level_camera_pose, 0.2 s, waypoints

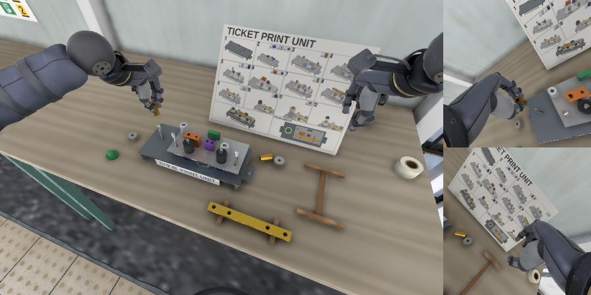R 279 322 351, 0 100 0, 9 0 100, 24, tips 15 20 124, 15 74 126, 7 44 74, -10 40 66, -21 39 60. L -188 378 463, 0 100 1, -24 1 -97, 7, tips 16 -34 124, 25 -55 125, 6 -58 125, -10 -41 57, -21 -40 52. Base. Head 0 50. Camera 1374, -1 77 64, 100 1 0
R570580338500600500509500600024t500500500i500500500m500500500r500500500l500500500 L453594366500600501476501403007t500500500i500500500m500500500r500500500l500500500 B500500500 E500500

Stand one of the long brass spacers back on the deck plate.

L465589350500600500475500403000t501483493i498508497m500510496r500498499l501500501 E502498
